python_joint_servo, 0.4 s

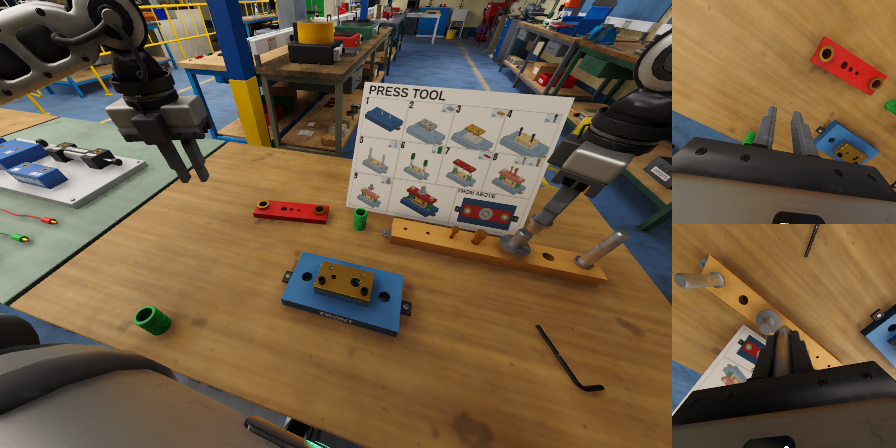R joints 92 43 -78 91 92 -104 -8, 480 -216 160, 0 0 -100, -83 55 0, 19. L joints 113 80 -95 112 -80 105 -123, 360 380 183, 0 0 -100, 41 -91 0, 22. Torso joints 415. Base. Head 19 46. Camera 116 26 409, 66 22 -72, 32 -95 0
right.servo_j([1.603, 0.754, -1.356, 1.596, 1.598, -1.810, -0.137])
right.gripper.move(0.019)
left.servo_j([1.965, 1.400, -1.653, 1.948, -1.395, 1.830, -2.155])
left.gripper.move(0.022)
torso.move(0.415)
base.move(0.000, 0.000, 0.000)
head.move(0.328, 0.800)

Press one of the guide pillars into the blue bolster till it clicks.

right.servo_j([1.640, 0.551, -1.372, 1.743, 1.673, -1.789, 0.037])
right.gripper.move(0.000)
left.servo_j([1.967, 1.401, -1.652, 1.948, -1.394, 1.831, -2.155])
torso.move(0.414)
head.move(0.330, 0.799)
